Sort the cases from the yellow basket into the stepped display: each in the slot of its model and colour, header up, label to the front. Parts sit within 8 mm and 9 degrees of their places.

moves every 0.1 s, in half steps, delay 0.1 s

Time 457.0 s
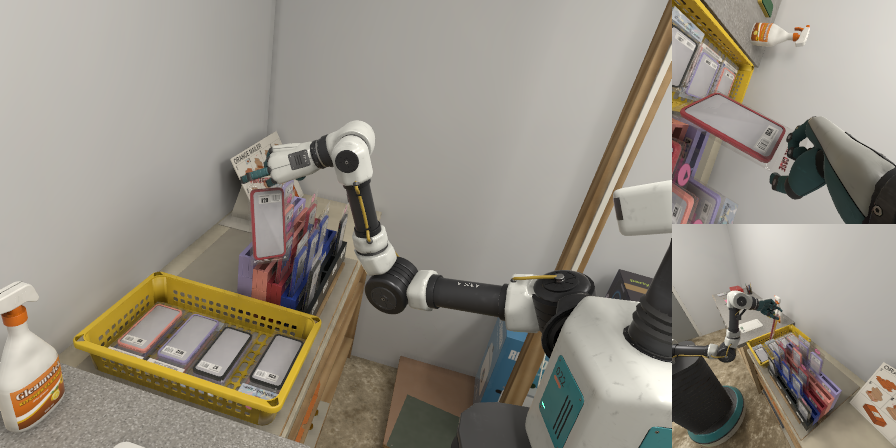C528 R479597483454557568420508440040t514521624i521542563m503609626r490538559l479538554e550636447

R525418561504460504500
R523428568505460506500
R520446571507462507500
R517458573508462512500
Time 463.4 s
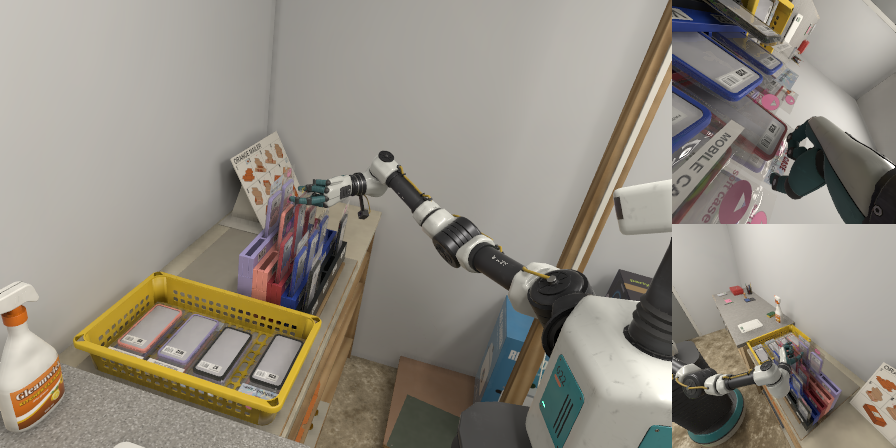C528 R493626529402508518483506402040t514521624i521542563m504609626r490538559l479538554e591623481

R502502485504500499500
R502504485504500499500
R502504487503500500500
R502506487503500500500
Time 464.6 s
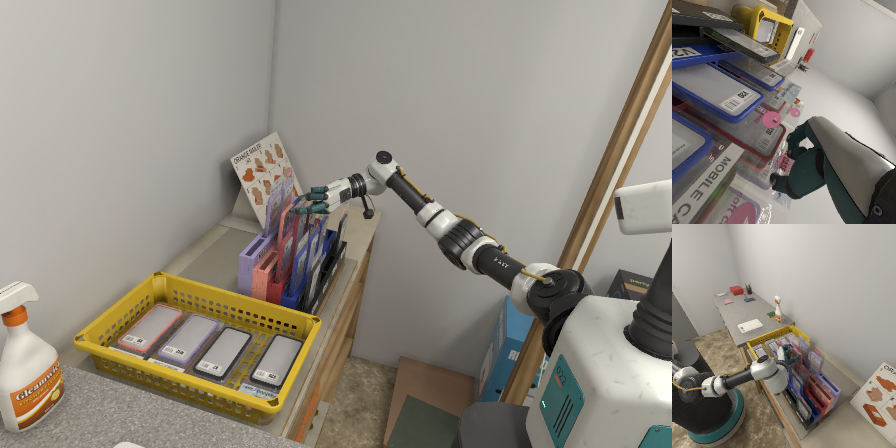C528 R495631525405525517484509402040t514521624i521542563m504609626r490538559l479538554e595625482

R509504492497500484500
R510504493495500483500
R509502495495500483500
R507502496497500484500
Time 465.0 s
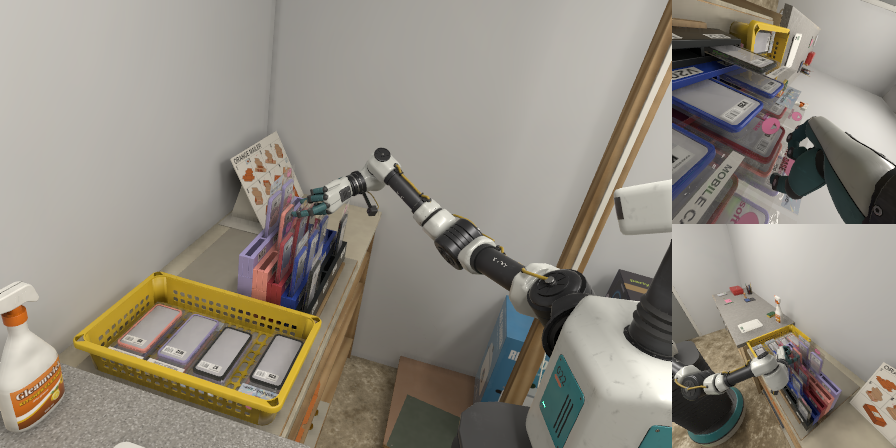C528 R496633525408536516485508401040t514521624i521542563m504609626r490538559l479538554e593624481

R506506495495500483500
R504506496495500483500
R503506495494500481500
R500504494495500483500
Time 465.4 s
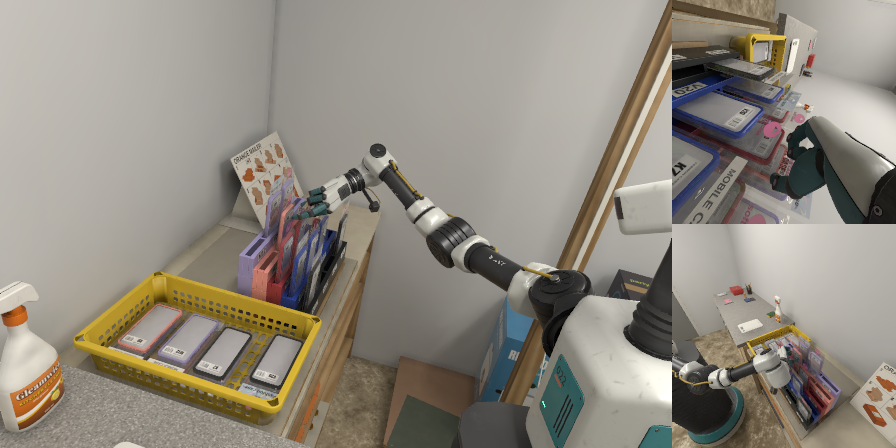C528 R497635525413547515487506401040t514521624i521542563m503609626r490538559l479538554e587623480

R499506496497502484500
R499506496498502486500
R499506496499500490500
R499504493
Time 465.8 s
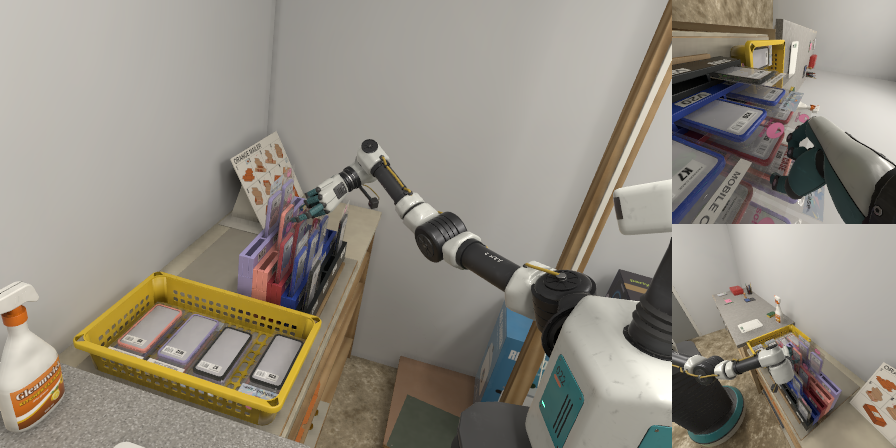C528 R496638525419557514487505401040t514521624i521542563m503609626r490538559l479538554e579619477

R499504493
R503506495
R505504493
R507504493
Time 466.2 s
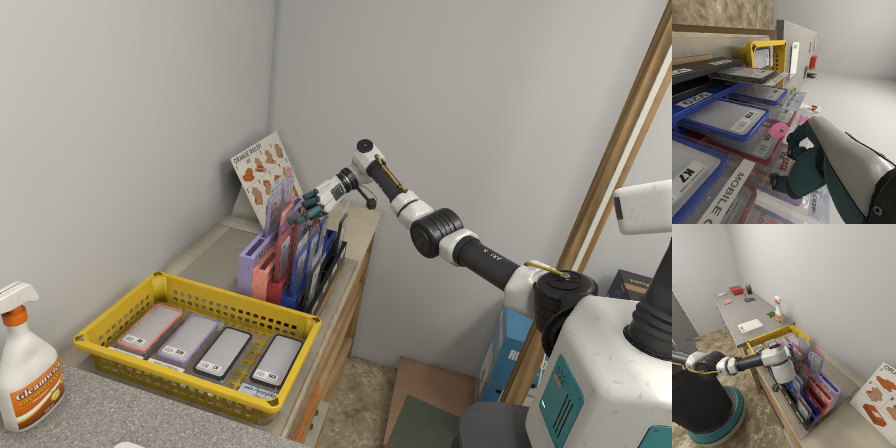C528 R495640525419557513487505401040t514521624i521542563m503609626r490538559l479538554e576616475

R505496493
hold
R503494495
hold
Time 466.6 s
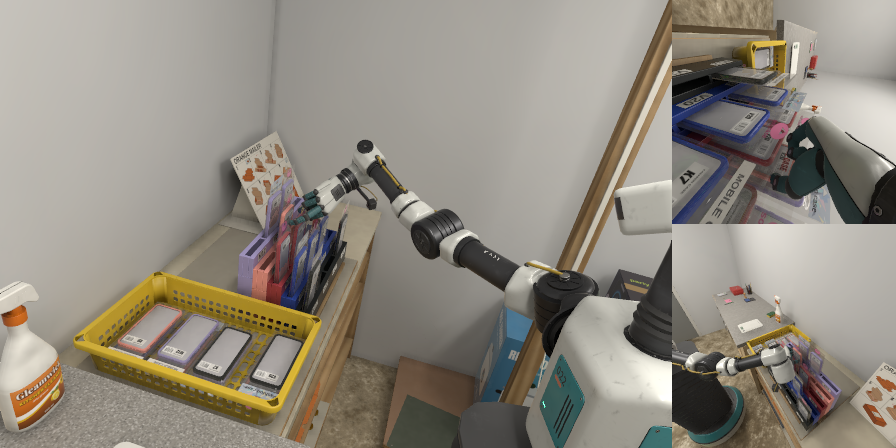C528 R495640525419557513487505401040t513521624i521542563m503609626r490538559l479538554e576617476

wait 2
R506496495t502492500m500507498
Rt503482500m500509498
Rt505482499m500509497
Rt502488499m500507498
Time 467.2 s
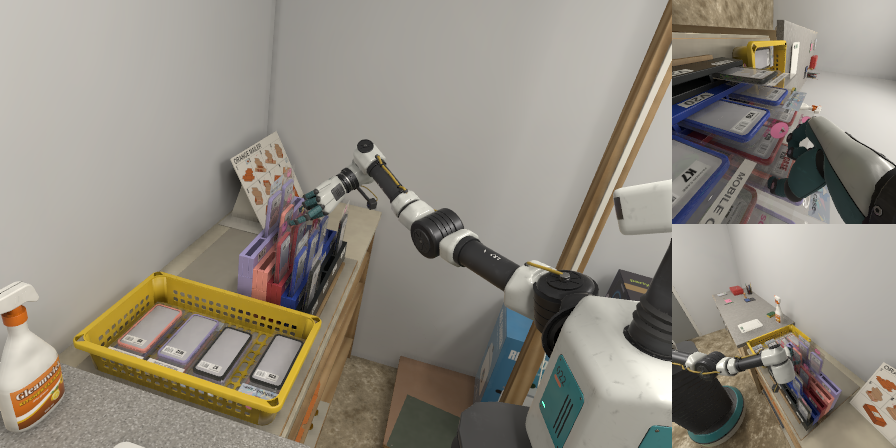C528 R495640525419557514487505401053t516511625i521542563m503616624r490538559l479538554e576616476

Rt499501500m500502500
Rt497506501m500499501
Rt498507501
Rt499505500
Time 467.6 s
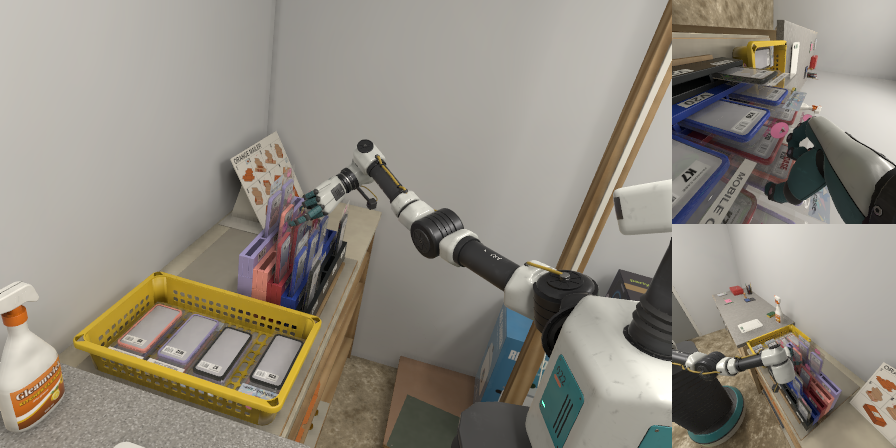C528 R495640525419557514487505401057t516508624i521542563m503618624r490538559l479538554e576616476

hold
hold
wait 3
R506496492
hold
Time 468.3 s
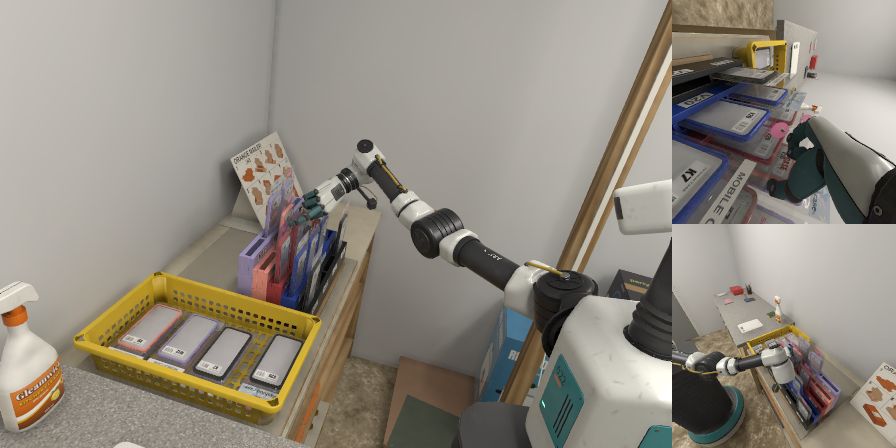C528 R495640525419557513487505401053t515512624i521542563m503618624r490538559l479538554e576616476

R506496492
hold
hold
hold
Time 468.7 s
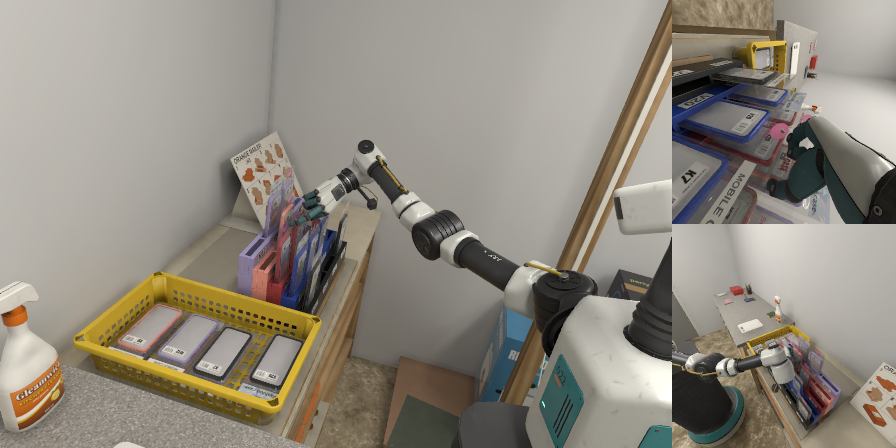C528 R496640525419557514487505401053t515512624i521542563m503618624r490538559l479538554e577618476

R509478492
R515460489
R528440489
R535430485
